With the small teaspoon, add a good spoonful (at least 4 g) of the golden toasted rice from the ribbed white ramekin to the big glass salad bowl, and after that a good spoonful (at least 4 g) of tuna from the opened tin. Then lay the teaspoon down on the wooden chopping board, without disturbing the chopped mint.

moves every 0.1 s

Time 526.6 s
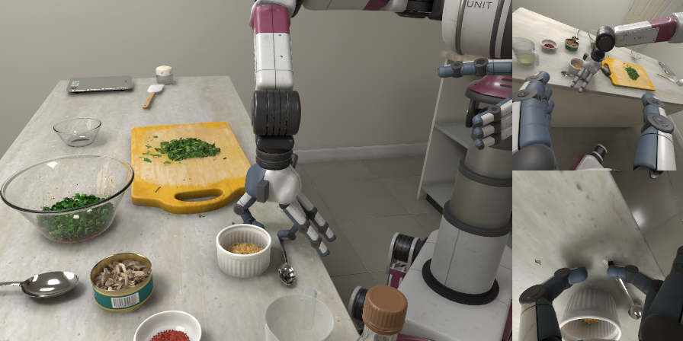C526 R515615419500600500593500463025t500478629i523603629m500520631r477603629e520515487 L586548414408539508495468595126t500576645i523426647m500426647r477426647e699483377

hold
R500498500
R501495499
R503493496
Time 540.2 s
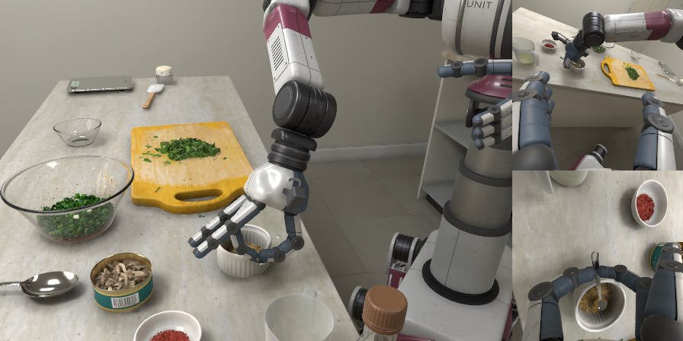C526 R508602385471589464408464483001t500488628i523591639m500507631r477591639e524518479 L586548415408539508495468595126t500576645i523426647m500426647r477426647e699483377

hold
hold
hold
hold
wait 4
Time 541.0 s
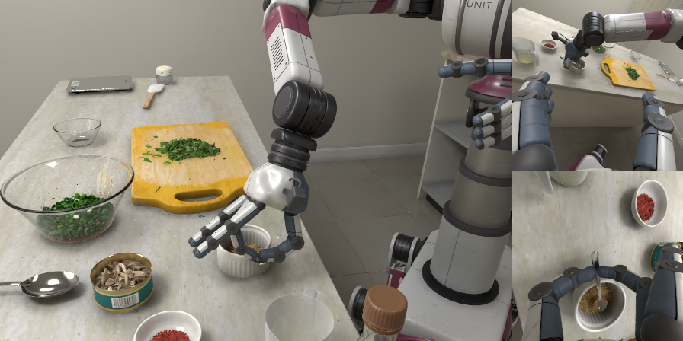C526 R508602385471589464408464483001t500488628i523591639m500507631r477591639e524518479 L586548415408539508495468595126t500576645i523426647m500426647r477426647e699483377

hold
hold
hold
hold
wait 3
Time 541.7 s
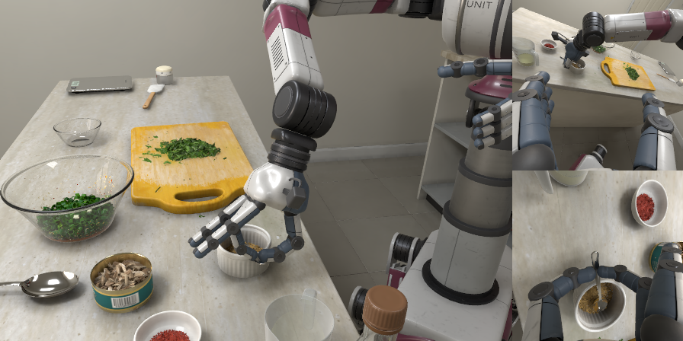C526 R508602385471589464408464483001t500488628i523591639m500507631r477591639e524518479 L586548415408539508495468595126t500576645i523426647m500426647r477426647e699483377

hold
hold
hold
hold
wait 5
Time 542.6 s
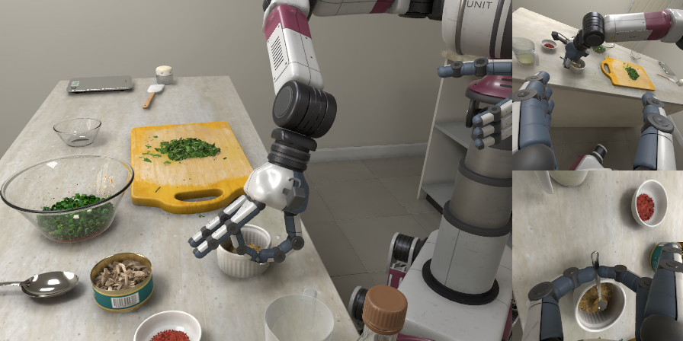C526 R508602385471589464408464483001t500488628i523591639m500507631r477591639e524518479 L586548415408539508495468595126t500576645i523426647m500426647r477426647e699483377

hold
hold
hold
hold
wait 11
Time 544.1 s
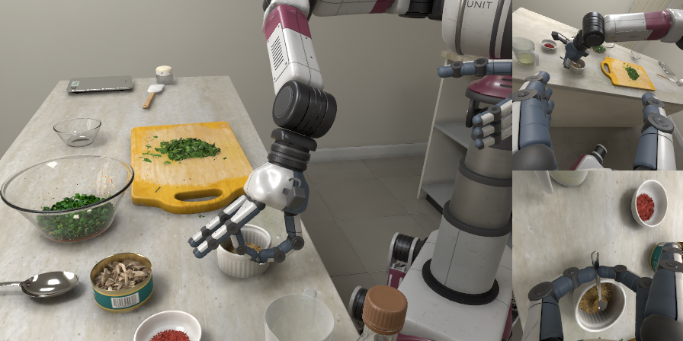C526 R508602385471589464408464483001t500488628i523591639m500507631r477591639e524518479 L586548415408539508495468595126t500576645i523426647m500426647r477426647e699483377

hold
hold
hold
hold
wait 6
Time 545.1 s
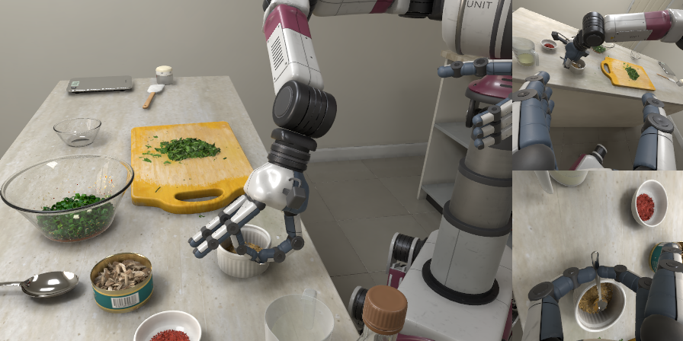C526 R508602385471589464408464483001t500488628i523591639m500507631r477591639e524518479 L586548415408539508495468595126t500576645i523426647m500426647r477426647e699483377

hold
hold
hold
hold
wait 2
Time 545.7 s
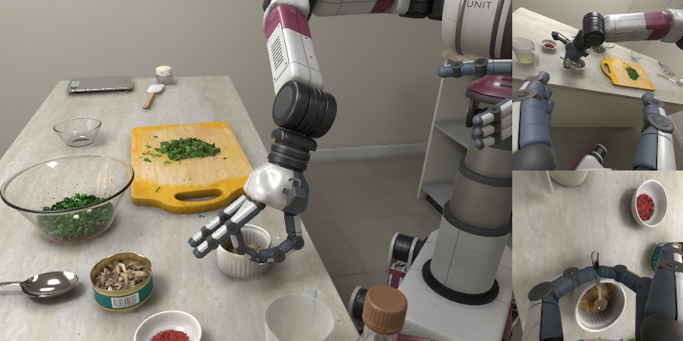C526 R508602385471589464408464483001t500488628i523591639m500507631r477591639e524518479 L586548415408539508495468595126t500576645i523426647m500426647r477426647e699483377

hold
hold
hold
hold
Rt500501500
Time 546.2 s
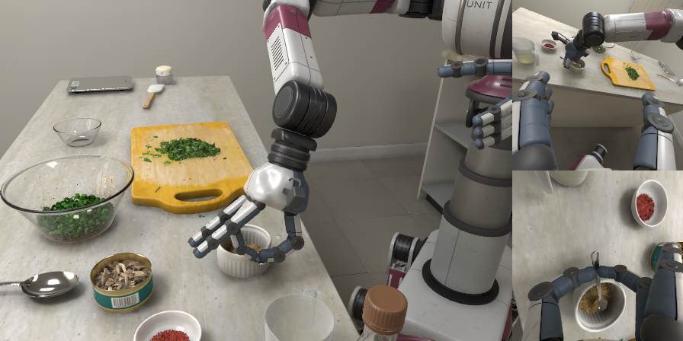C526 R508602385471589464408464483001t500488628i523591639m500507631r477591639e524518479 L586548415408539508495468595126t500576645i523426647m500426647r477426647e699483377

Rm500497498
Rt500499500m500501500
Rt500498500m500502500
Rt500496500m500504500
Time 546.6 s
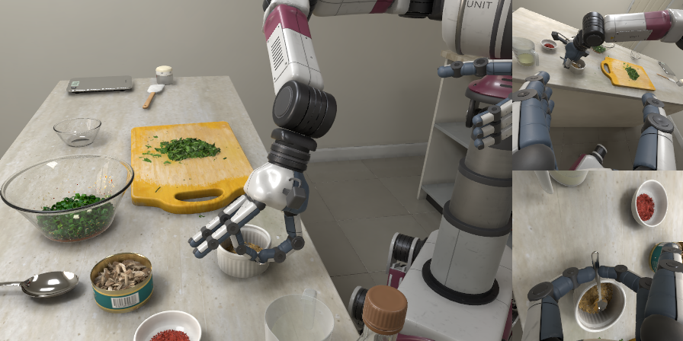C526 R508602385471589464408464483003t500488628i523591639m500508631r477591639e524518479 L586548415408539508495468595126t500576645i523426647m500426647r477426647e699483377

Rt500495500m500505500
Rt500492501i500505496m500510500r500505496
Rt500495500i500506495m500509499r500506495
Rt500496500i500505496m500506499r500505496
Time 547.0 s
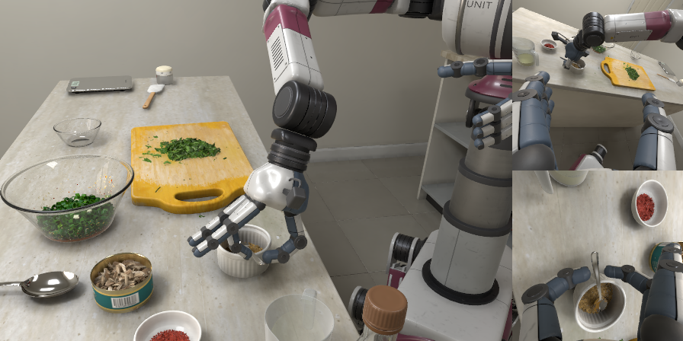C526 R508603385471589464408464483019t500481629i523593637m500517631r477593637e524518479 L586548414408539508495468595126t500576645i523426647m500426647r477426647e699483377

hold
Ri500510492r500510492
hold
hold
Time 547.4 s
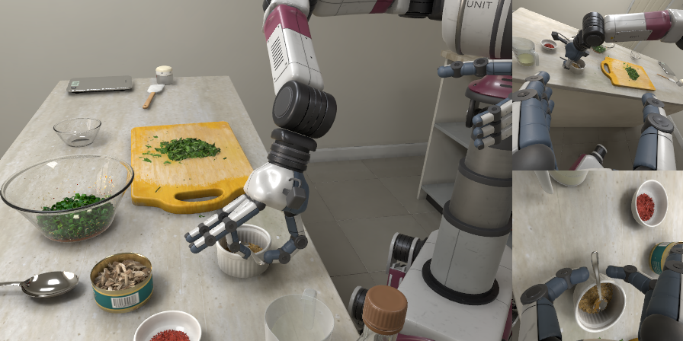C526 R508603385471589464408464483021t500480628i523600632m500519631r477600632e524518479 L586548414408539508495468595126t500576645i523426647m500426647r477426647e699483377

hold
hold
hold
hold
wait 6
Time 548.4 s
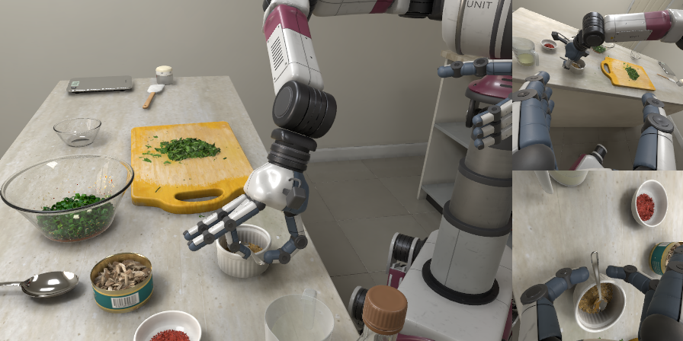C526 R508603385471589464408464483022t500480628i523602630m500519631r477602630e524518479 L586548414408539508495468595126t500576645i523426647m500426647r477426647e699483377

hold
R500498500
R500495500
R500491500
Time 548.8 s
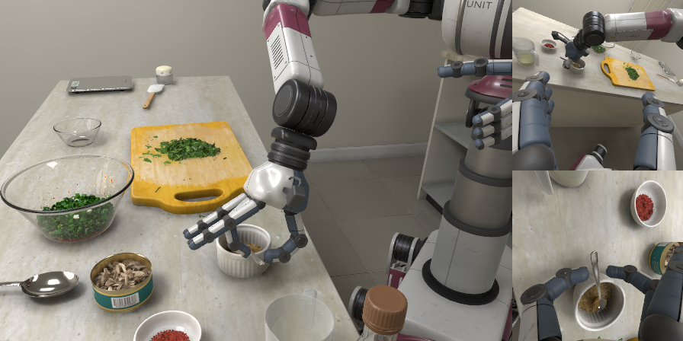C526 R508602385471589464408464483022t500480628i523602630m500519631r477602630e524517479 L586548414408539508495468595126t500576645i523426647m500426647r477426647e699483377

R500488500
R500482500
R500478500
R500479500
